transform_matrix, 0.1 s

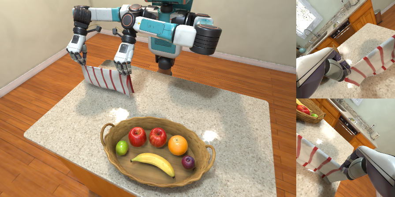R 477 -290 157, 1 0 -100, 100 7 1, 0, tips 16 43 121, 22 49 119, 5 49 124, -12 48 119, -28 50 106. L 464 -63 157, 2 0 -100, -100 -6 -2, 0, tips 16 -41 122, 22 -53 120, 6 -49 124, -13 -48 120, -27 -50 106. Camera 982 308 627, -63 -29 -72, -41 91 -1
right matrix: -0.066 0.998 0.013 0.477 0.998 0.066 0.003 -0.290 0.002 0.013 -1.000 0.157; gripper: 0.000; thumb: 0.016 0.043 0.121; index: 0.022 0.049 0.119; middle: 0.005 0.049 0.124; ring: -0.012 0.048 0.119; little: -0.028 0.050 0.106
left matrix: 0.060 -0.998 0.017 0.464 -0.998 -0.060 0.001 -0.063 0.000 -0.017 -1.000 0.157; gripper: 0.000; thumb: 0.016 -0.041 0.122; index: 0.022 -0.053 0.120; middle: 0.006 -0.049 0.124; ring: -0.013 -0.048 0.120; little: -0.027 -0.050 0.106

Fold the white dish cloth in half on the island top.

right matrix: -0.062 0.998 0.016 0.492 0.998 0.062 0.003 -0.290 0.002 0.016 -1.000 0.133; thumb: 0.020 0.073 0.104; index: 0.019 0.034 0.112; middle: 0.005 0.038 0.118; ring: -0.012 0.049 0.119
left matrix: 0.057 -0.998 0.019 0.479 -0.998 -0.057 0.000 -0.063 0.001 -0.019 -1.000 0.134; thumb: 0.020 -0.074 0.103; index: 0.020 -0.036 0.113; middle: 0.005 -0.037 0.118; little: -0.028 -0.050 0.106
